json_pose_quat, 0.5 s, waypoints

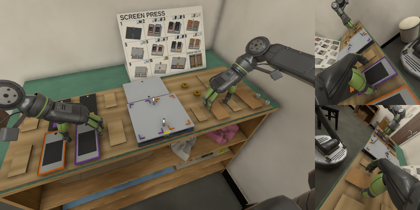R 425 -385 44, -1 1 -100, -1 100 1, 62, tips 15 8 125, 23 85 126, 6 85 125, -10 41 66, -21 39 60. L 437 106 47, 0 -1 -100, 0 100 -1, 82, tips 15 2 125, 24 -95 125, 7 -95 125, -10 -41 66, -22 -39 60. Base. Head -19 46. Camera 98 -27 473, 66 -22 -72, -32 -95 0
{"right": {"position": [0.425, -0.385, 0.044], "rotation": [0.003, 0.004, -1.000, -0.007], "gripper": 0.062, "thumb": [0.015, 0.008, 0.125], "index": [0.023, 0.085, 0.126], "middle": [0.006, 0.085, 0.125], "ring": [-0.010, 0.041, 0.066], "little": [-0.021, 0.039, 0.060]}, "left": {"position": [0.437, 0.106, 0.047], "rotation": [0.000, 0.000, -1.000, 0.007], "gripper": 0.082, "thumb": [0.015, 0.002, 0.125], "index": [0.024, -0.095, 0.125], "middle": [0.007, -0.095, 0.125], "ring": [-0.010, -0.041, 0.066], "little": [-0.022, -0.039, 0.060]}, "base": [0.000, 0.000, 0.000], "head": [-0.330, 0.801]}

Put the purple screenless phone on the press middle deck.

{"right": {"thumb": [0.015, 0.009, 0.125]}, "left": {"position": [0.438, 0.105, 0.038], "gripper": 0.079, "thumb": [0.015, -0.001, 0.125], "index": [0.024, -0.092, 0.125], "middle": [0.007, -0.093, 0.125], "little": [-0.021, -0.039, 0.060]}}
